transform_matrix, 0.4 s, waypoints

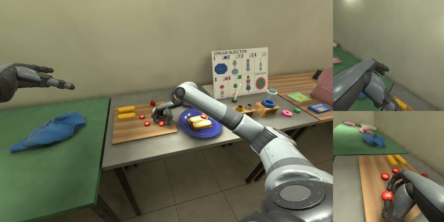R 591 -205 17, -28 26 -92, 80 60 -7, 12, tips 18 26 108, 26 65 110, 6 43 71, -13 40 64. L 573 112 331, 49 -70 -52, -84 -55 -5, 96, tips 17 13 122, 29 -106 123, 6 -107 125, -18 -107 121. Base. Head -23 39. Camera 129 -34 502, 71 -31 -63, -40 -92 0
right matrix: -0.532 0.798 -0.282 0.591 0.758 0.598 0.262 -0.205 0.377 -0.074 -0.923 0.017; gripper: 0.012; thumb: 0.018 0.026 0.108; index: 0.026 0.065 0.110; middle: 0.006 0.043 0.071; ring: -0.013 0.040 0.064
left matrix: 0.248 -0.836 0.490 0.573 -0.461 -0.547 -0.699 0.112 0.852 -0.052 -0.521 0.331; gripper: 0.096; thumb: 0.017 0.013 0.122; index: 0.029 -0.106 0.123; middle: 0.006 -0.107 0.125; ring: -0.018 -0.107 0.121
base: 0.000 0.000 0.000
head: -0.406 0.683

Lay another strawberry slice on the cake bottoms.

right matrix: -0.532 0.798 -0.281 0.590 0.758 0.598 0.262 -0.204 0.378 -0.073 -0.923 0.054; gripper: 0.011; index: 0.026 0.063 0.109; middle: 0.006 0.043 0.074; ring: -0.013 0.041 0.065
